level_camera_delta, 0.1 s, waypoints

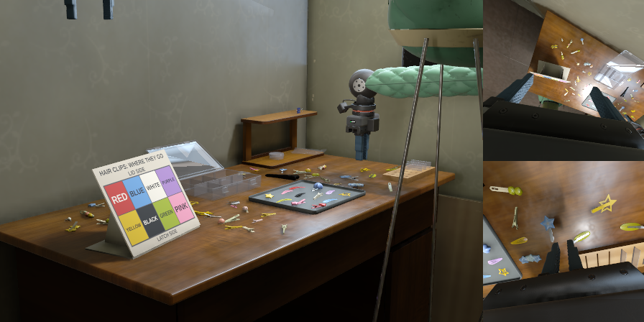R 350 382 1901, -1 100 0, 65 0 76, 16. L -327 -21 1470, 0 100 0, 46 0 89, 110. Base. Camera 450, 0 20 98, 100 0 0

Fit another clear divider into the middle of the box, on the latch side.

R555501514499500500500 L500500500500500500500 B500500500
